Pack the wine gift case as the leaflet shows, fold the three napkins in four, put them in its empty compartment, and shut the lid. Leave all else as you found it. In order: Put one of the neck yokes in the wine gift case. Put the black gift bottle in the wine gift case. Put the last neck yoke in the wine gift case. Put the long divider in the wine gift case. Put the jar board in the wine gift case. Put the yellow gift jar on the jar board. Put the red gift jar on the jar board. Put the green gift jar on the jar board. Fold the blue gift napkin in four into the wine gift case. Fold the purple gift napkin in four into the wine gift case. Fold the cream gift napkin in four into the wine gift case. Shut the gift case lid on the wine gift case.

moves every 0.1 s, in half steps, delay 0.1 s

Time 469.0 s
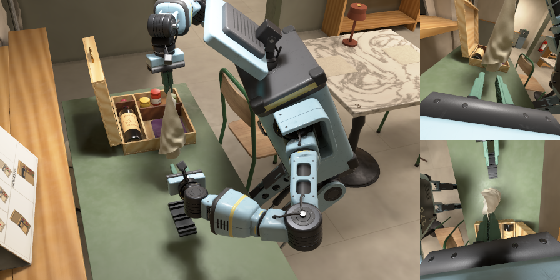C539 R472705567506599488410500457002e494666645 L482752529471521593595500530025e567728446

hold
hold
hold
hold
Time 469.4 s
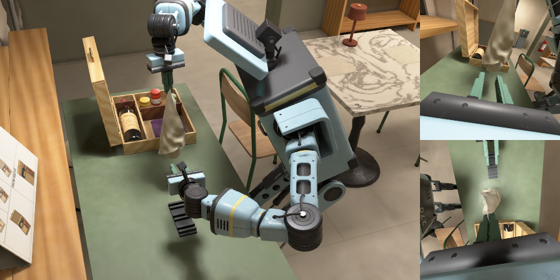C539 R472705567506599488410500457002e494666645 L482752529471521593595500530025e567728446

hold
hold
hold
hold
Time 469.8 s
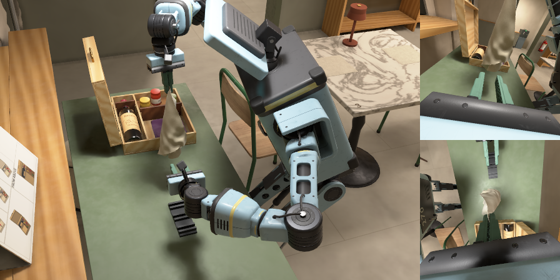C539 R472705567506599488410500457002e494666645 L482752529471521593595500530025e567728446

hold
hold
hold
hold
